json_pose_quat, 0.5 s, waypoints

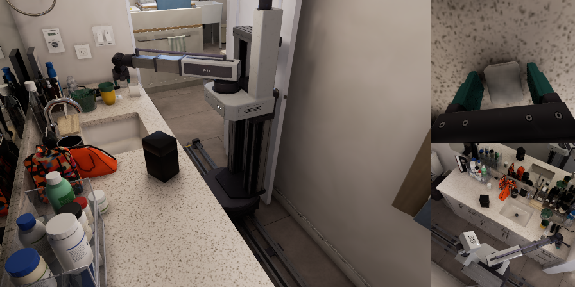R 552 -497 24, 0 -39 -92, -100 0 0, 68. Base. Camera 737 1310 698, -36 -75 -56, -90 43 0
{"arm": {"position": [0.552, -0.497, 0.024], "rotation": [0.140, 0.694, -0.692, 0.139], "gripper": 0.068}, "base": [0.000, 0.000, 0.000]}

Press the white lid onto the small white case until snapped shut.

{"arm": {"gripper": 0.038}}
